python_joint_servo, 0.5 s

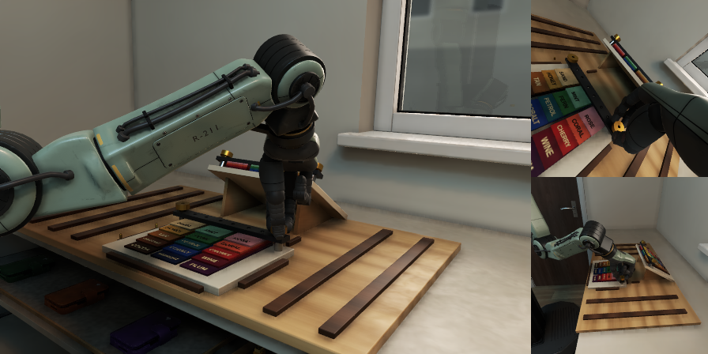R joints 55 17 101 34 -98 -54, 467 -347 70, 0 1 -100, 99 17 0, 14, tips 16 39 147, 32 72 149, 7 74 149, -13 51 68. Torso joints 640. Camera -167 -533 277, 93 31 -20, 32 -95 3
arm.servo_j([0.964, 0.289, 1.762, 0.586, -1.718, -0.941])
arm.gripper.move(0.014)
arm.move_thumb(0.016, 0.039, 0.147)
arm.move_index(0.032, 0.072, 0.149)
arm.move_middle(0.007, 0.074, 0.149)
arm.move_ring(-0.013, 0.051, 0.068)
torso.move(0.640)

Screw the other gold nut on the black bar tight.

arm.servo_j([0.933, 0.221, 1.858, 0.472, -1.612, -0.716])
arm.gripper.move(0.000)
arm.move_thumb(0.024, 0.070, 0.135)
arm.move_index(0.028, 0.058, 0.144)
arm.move_middle(0.007, 0.059, 0.143)
